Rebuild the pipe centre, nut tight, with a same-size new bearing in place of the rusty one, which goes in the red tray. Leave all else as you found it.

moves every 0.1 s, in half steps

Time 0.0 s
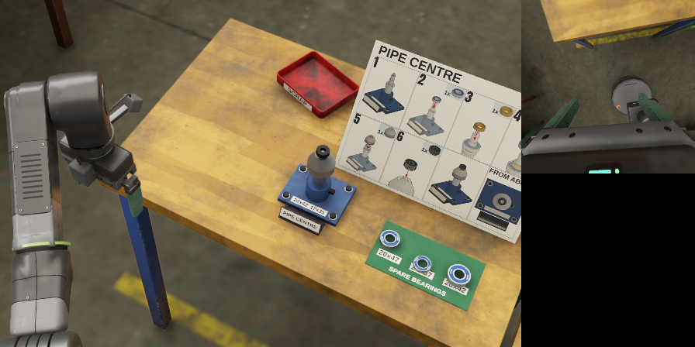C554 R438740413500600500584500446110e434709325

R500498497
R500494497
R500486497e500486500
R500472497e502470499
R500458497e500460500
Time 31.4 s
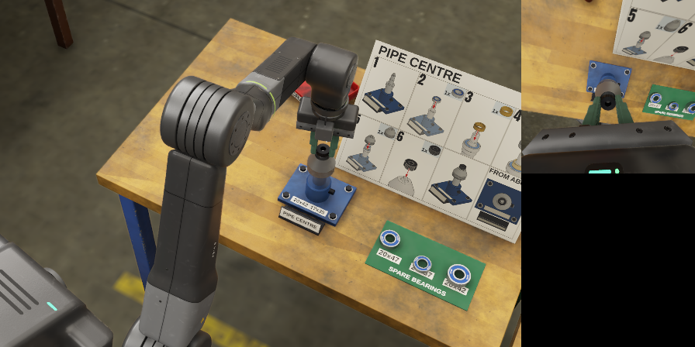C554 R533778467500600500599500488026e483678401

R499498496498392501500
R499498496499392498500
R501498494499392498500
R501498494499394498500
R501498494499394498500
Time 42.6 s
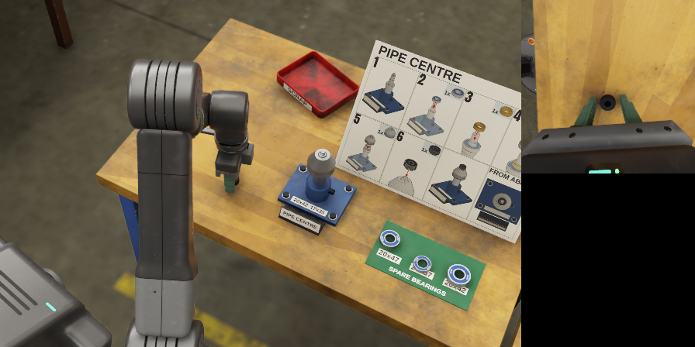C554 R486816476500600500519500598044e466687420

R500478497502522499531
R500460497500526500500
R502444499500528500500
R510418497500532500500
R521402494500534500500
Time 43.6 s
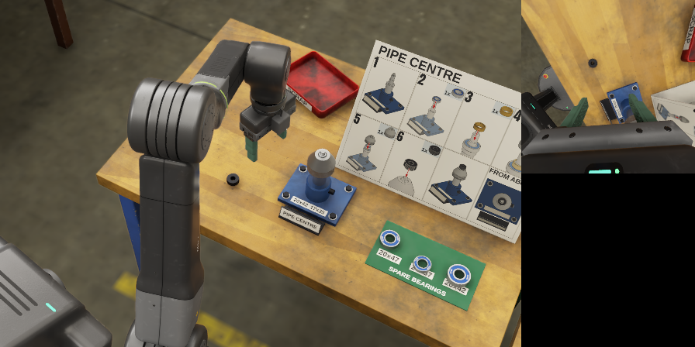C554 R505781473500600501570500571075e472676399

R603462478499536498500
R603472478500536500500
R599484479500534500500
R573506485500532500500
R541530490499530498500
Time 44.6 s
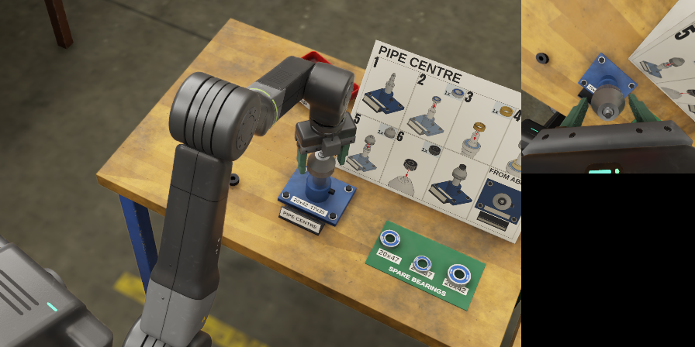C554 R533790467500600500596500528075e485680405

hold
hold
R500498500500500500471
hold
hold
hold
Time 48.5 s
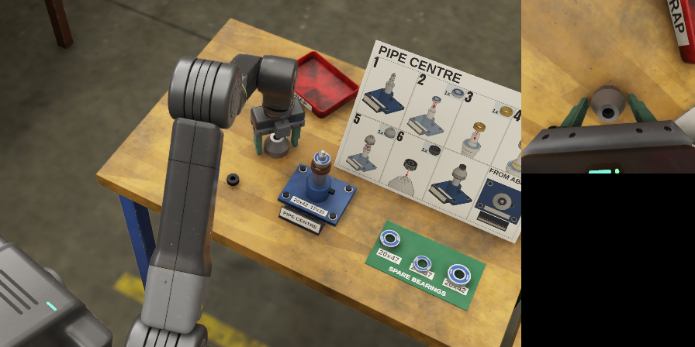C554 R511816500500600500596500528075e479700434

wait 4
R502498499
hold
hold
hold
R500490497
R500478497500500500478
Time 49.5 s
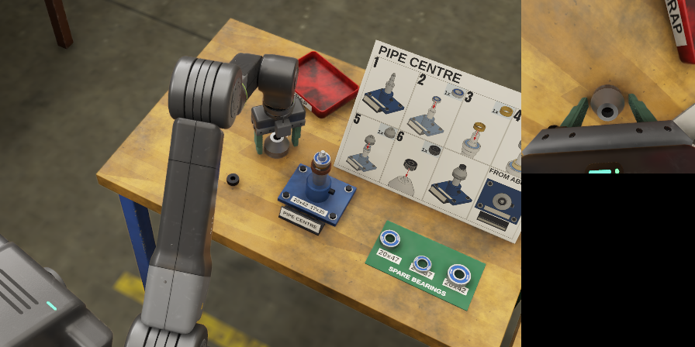C554 R511815500500600500596500528075e479700434

R500460497
R500444497
R504418492
R509398485
R518394472
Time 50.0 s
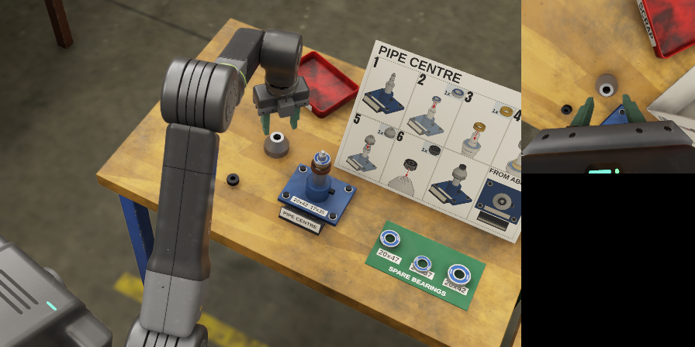C554 R512794498500600500596500528053e478692426

R529402456
R539418440
R547434425
R555450416
R557466412
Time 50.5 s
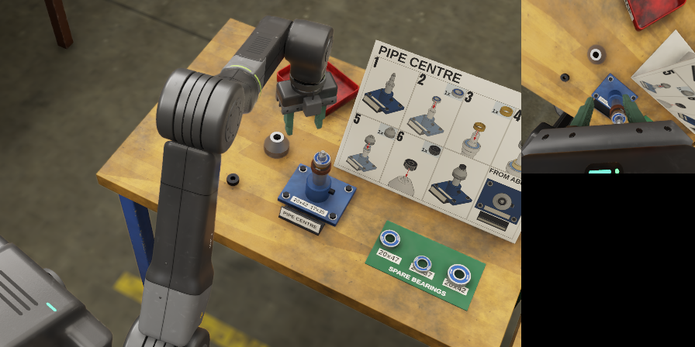C554 R525776479500600500596500528053e480681408

R554486417
R544504430
R525528458
R509546482
R502544496
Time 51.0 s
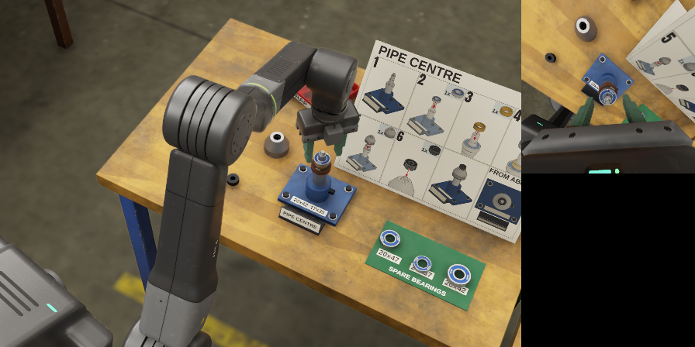C554 R533781467500600500596500528053e483679402

R499528498
R499514498
hold
hold
R499498498500500500470
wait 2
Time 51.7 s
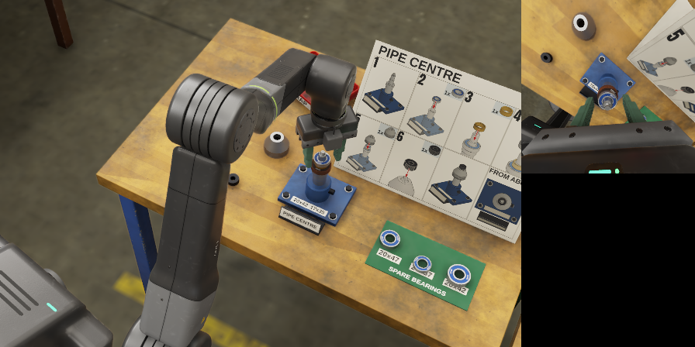C554 R533785467500600500596500528053e484679404

hold
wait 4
R500494500
R500490500
R500486500
R500484500
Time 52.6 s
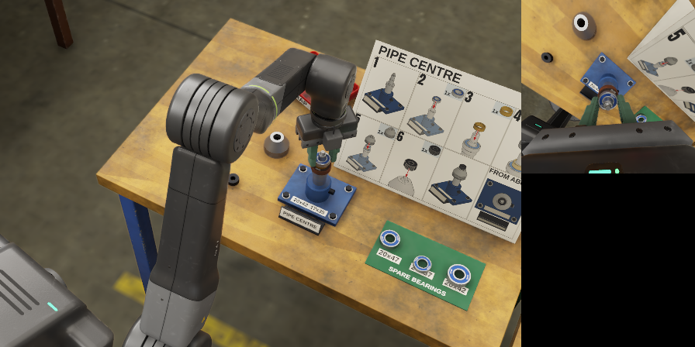C554 R533785467500600499596500528034e484680404

hold
hold
R500480500
R500476500
hold
hold
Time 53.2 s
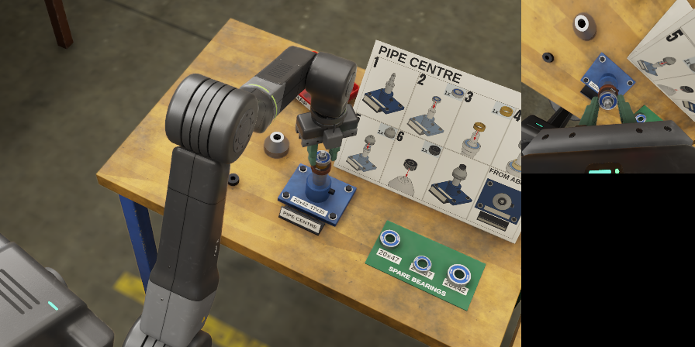C554 R533784467500600499596500528034e484679403

hold
R500478500
R500468500
R500440500
R496428501
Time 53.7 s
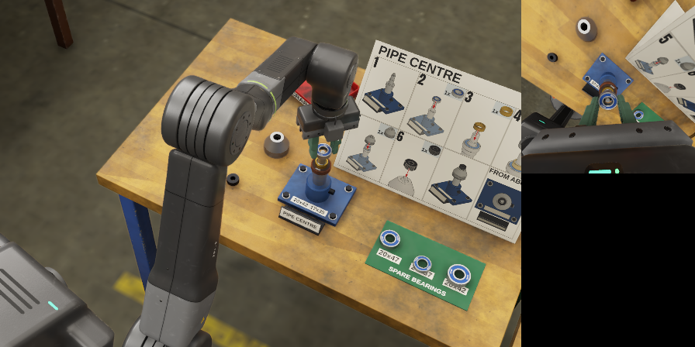C554 R533775467500600500596500528034e483678401

R481444508
R460472517
R433506532
R412528538
R414548540
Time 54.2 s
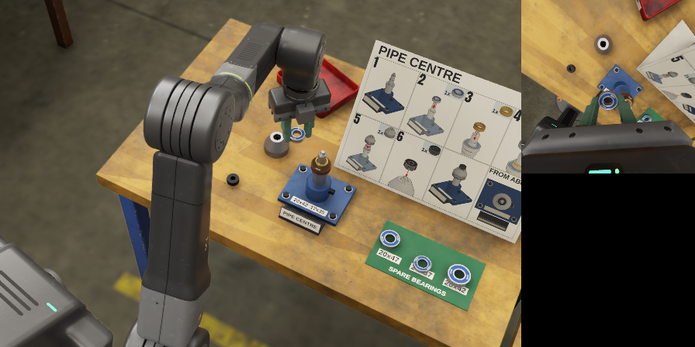C554 R517775475501600499596499528034e477677401

R424562534501500502500
R441582525
R457594517
R473602512
R484604505
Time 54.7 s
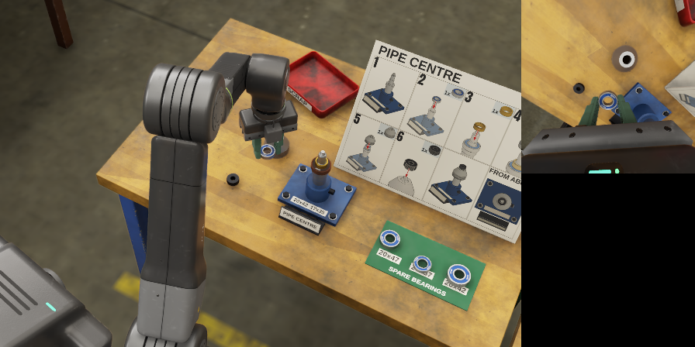C554 R505800481500600499596500528034e474683413

R493596501
R497582497
R500556497
R500530497502500499518
R500512497
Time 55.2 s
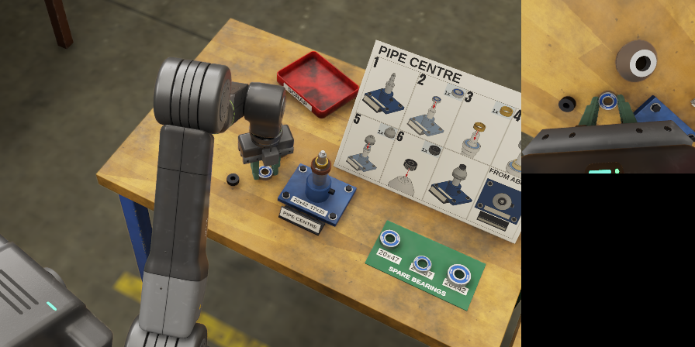C554 R504816481500600500596500528034e476690424

R499502498500500500500
hold
hold
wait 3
R500490497
R500478497500500500493
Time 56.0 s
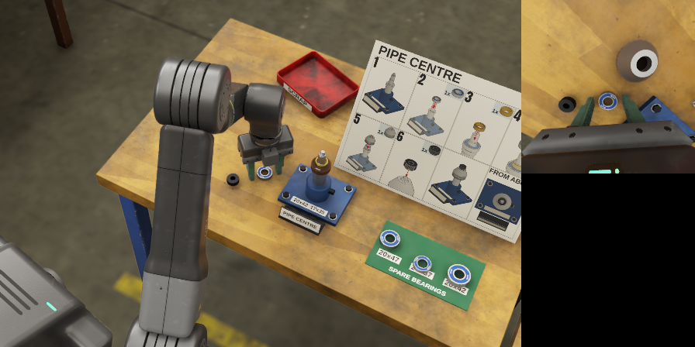C554 R504816481500600500596500528052e476690424

R500460497
R502444499
R503418497
R508398494
R520392489
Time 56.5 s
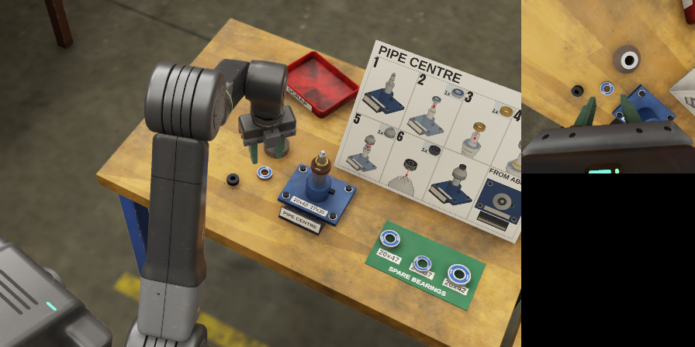C554 R505798481500600500596500528045e474683413

R532398482
R551410474
R567424466
R582446458
R590468455
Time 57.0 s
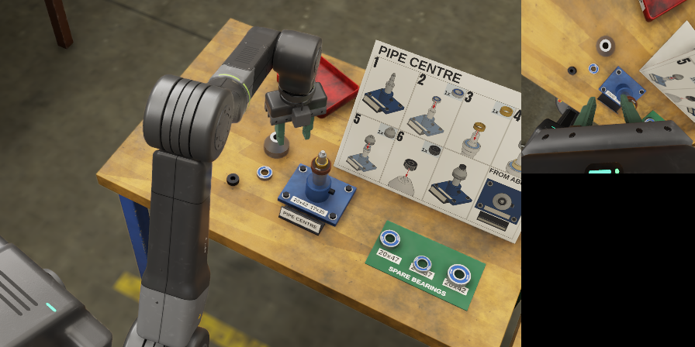C554 R520775473500600500596500528045e477677401

R576496461
R554520471
R527548486
R508562494
R499550498
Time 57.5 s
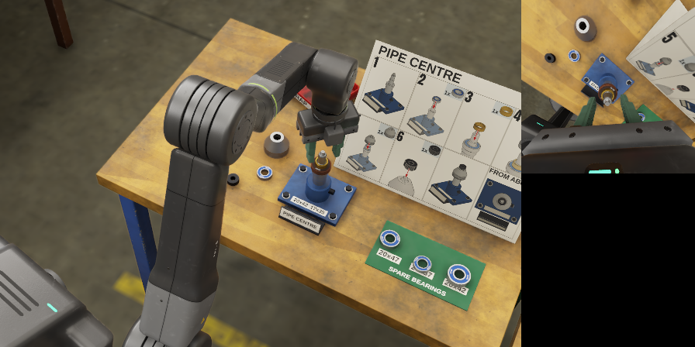C554 R533783467500600500596500528045e484679403

R499530498
R499512498
hold
hold
R499498498500500500470
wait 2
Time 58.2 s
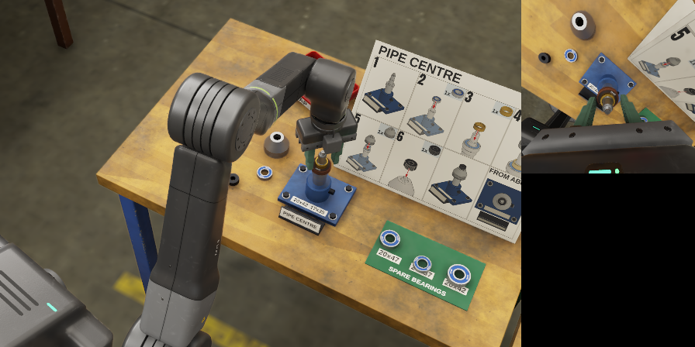C554 R533787467500600500596500528045e485680405

hold
hold
hold
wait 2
R500484500
R500464500
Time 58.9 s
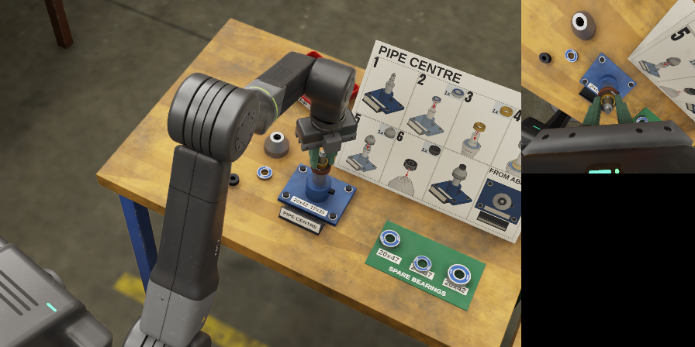C554 R533787467500600500596500528025e484680404

R499440498
R496428498
R476440496
R453464497
R422492497
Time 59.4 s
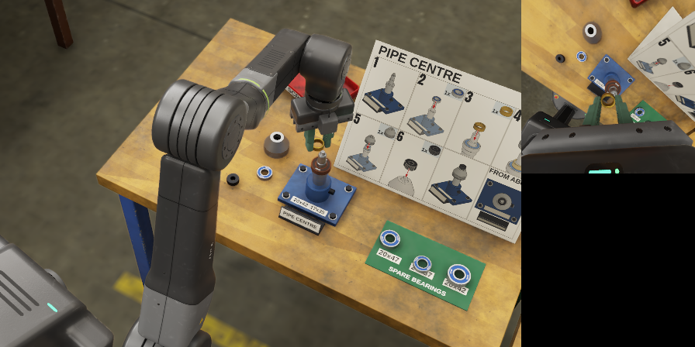C554 R528772467500600500596500528025e479676397

R402514497
R398538496
R408560495
R428578497
R446592497
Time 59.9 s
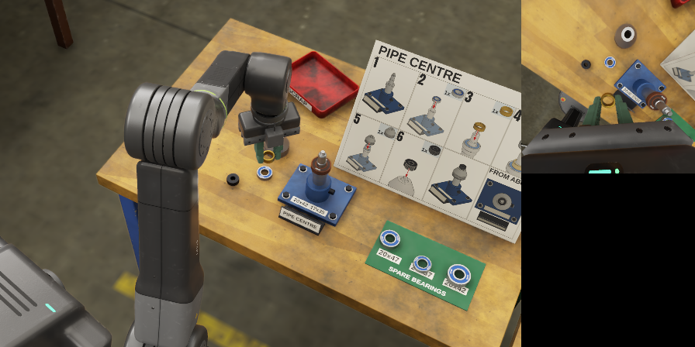C554 R505782466501600500596500528025e471675397

R465602498
R477606498
R487600497
R496586498
R499558498
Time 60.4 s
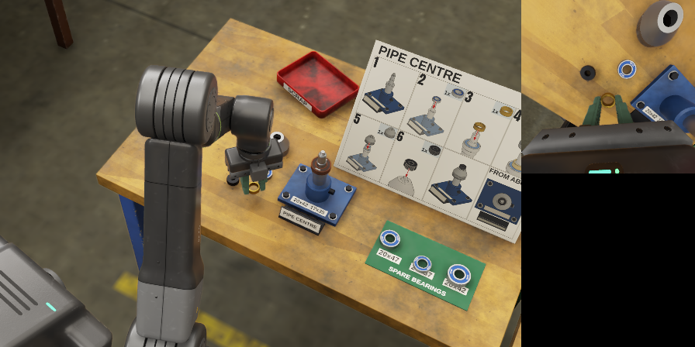C554 R498810466500600499596500528025e472682413

R500532497500500500518
R500512497
hold
hold
hold
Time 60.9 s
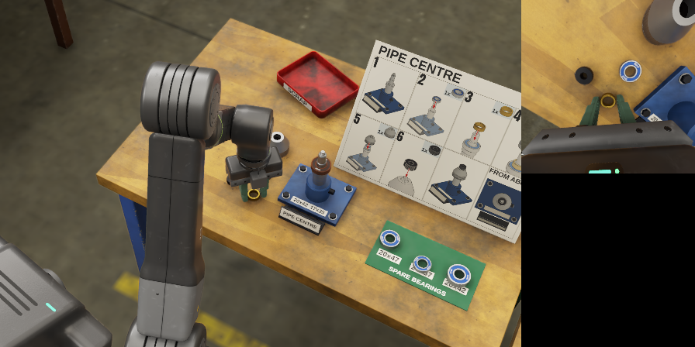C554 R498816466500600499596500528042e473684416

hold
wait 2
R499490498503500500500
R499478498503500500516
R500460497
R502444499
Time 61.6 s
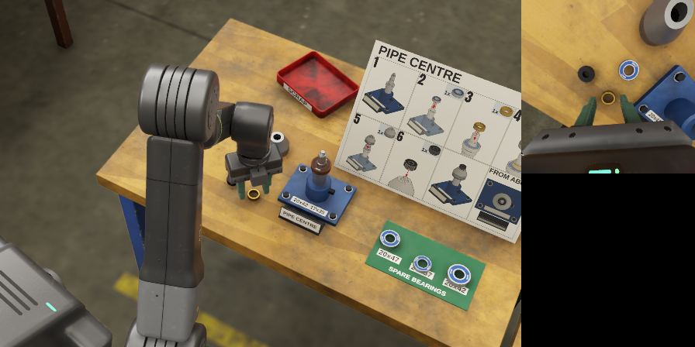C554 R498812466500600500596500528043e472682412

R504422499
R509406498
R522400498
R534404498
R551416499
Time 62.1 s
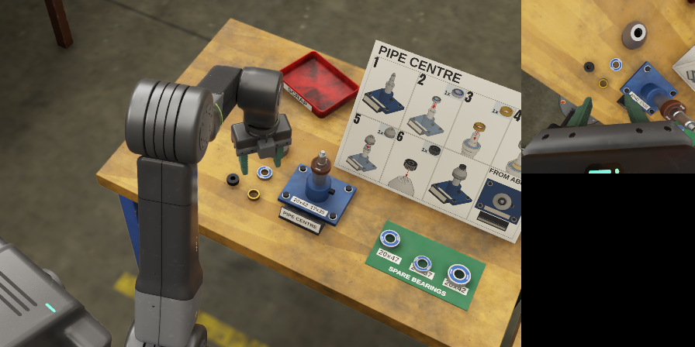C554 R503788466500600501596500528059e471675398

R567428502
R582444503
R591460501
R592480499
R585498500
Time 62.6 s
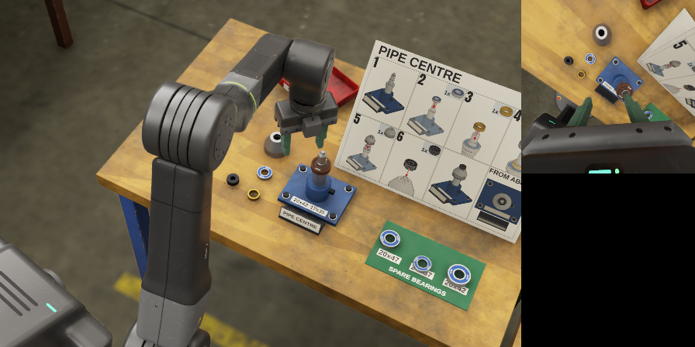C554 R525774467500600501596500528059e478676397

R557522500
R526542500
R507558499
R500564497
R497550497
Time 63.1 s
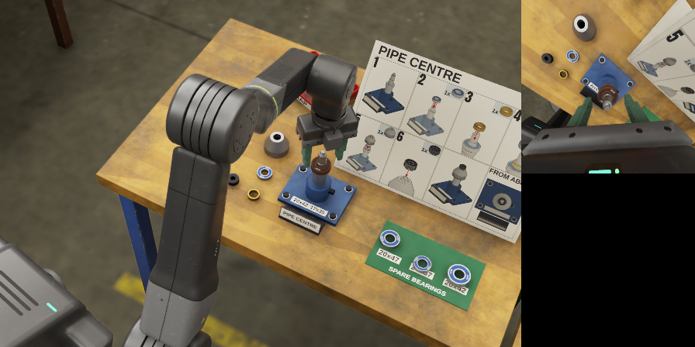C554 R533787467500600500596500528059e485680404

R497526500
R497510500
hold
hold
R499498498500500500470
hold
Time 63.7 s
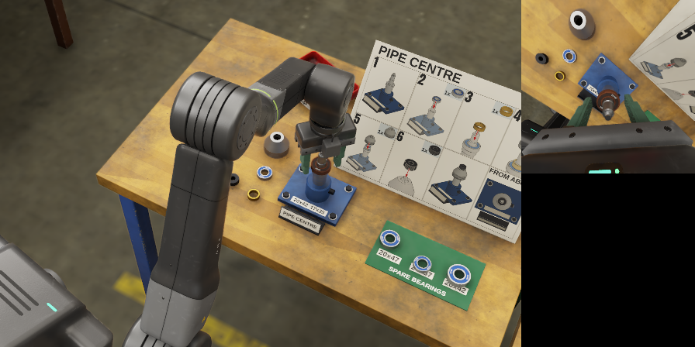C554 R533790467500600500596500528059e485681406

hold
hold
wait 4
R500494497
R500490497
R499486498
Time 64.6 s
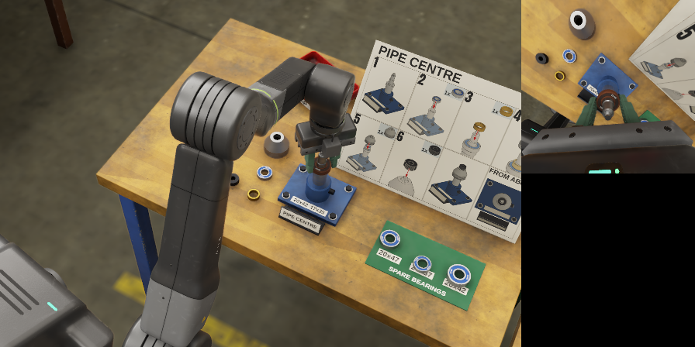C554 R533790467500600500596500528041e485681406

R499484498
hold
hold
R499480498
R499478498
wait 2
R499474498
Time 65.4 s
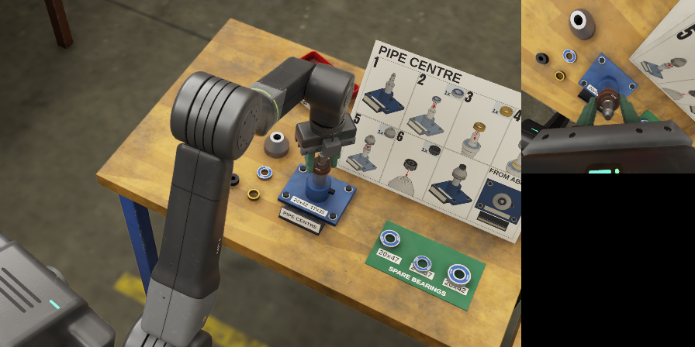C554 R533790467500600500596500528041e485681405

R499472498
hold
hold
R499476498
hold
R499476498
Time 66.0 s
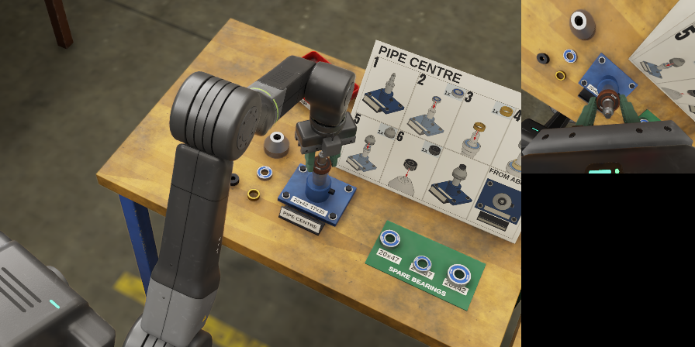C554 R533789467500600500596500528041e485680405

R499470498500502500500
R499464498500504500500
R499458498502506499500
R499430498502508499500
R499410498500512500500
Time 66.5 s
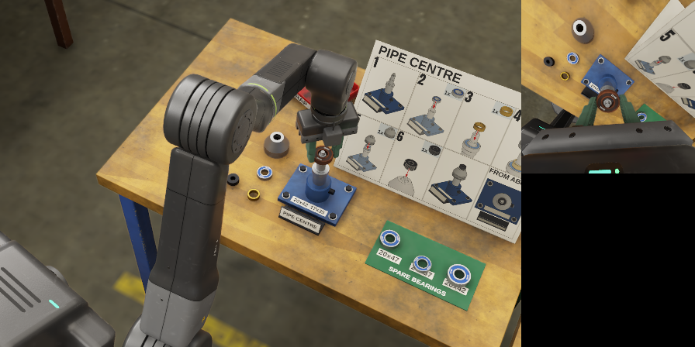C554 R533779467500600501597499523041e483678402

R497422500498516501500
R495458519498518501500
R492502540500520500500
R486524568500522500500
R484528591503524500500
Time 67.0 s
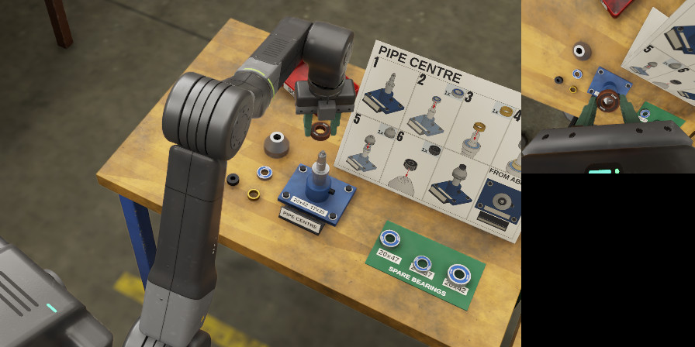C554 R531774479500600501600500504041e483680405

R484528601503524500500
R486530599503524500500
R490532599504524499500
R496532599504522499500
R504532600503522500500
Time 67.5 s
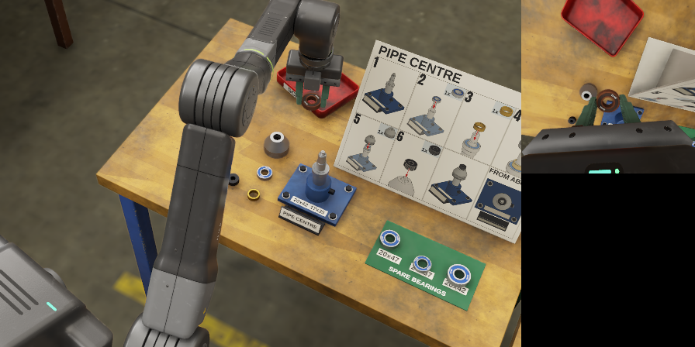C554 R529783507501600502598499482041e485694426

R510532600503522500500
R514532599504518499500
R517532597504516499500
R520538594504514499500
R520548587504510499500
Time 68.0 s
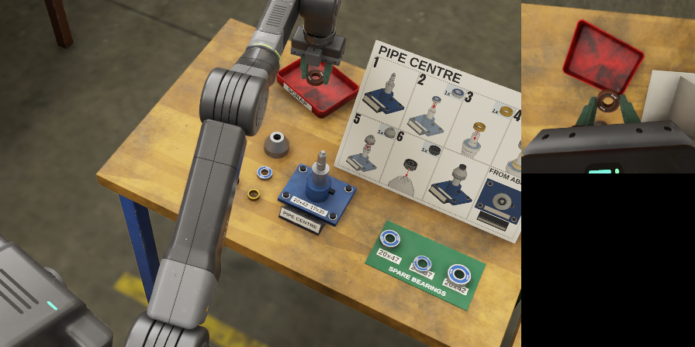C554 R533793534502600504594500466041e490719447

R516556564503506500500
R510556538503504500500
R505536516
R501516504
hold
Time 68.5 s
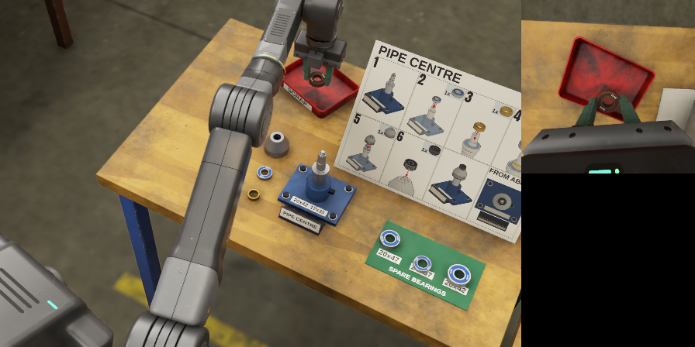C554 R535804542502600506593500464041e492738456

hold
hold
R500512497
R500528497502500499500
R502540499
R501542502502500499500
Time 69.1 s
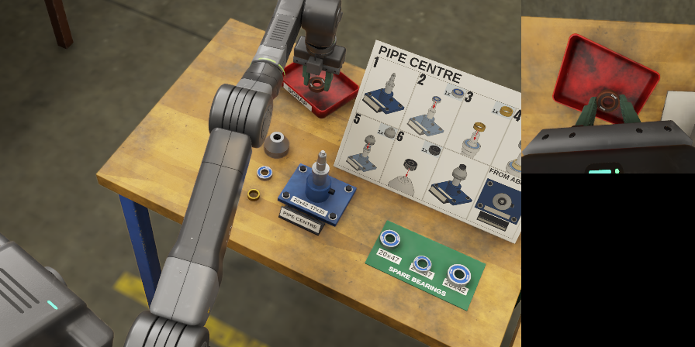C554 R535809542502600506593500464041e492739456

R500536500
R499522498502500499513
hold
R500500497
hold
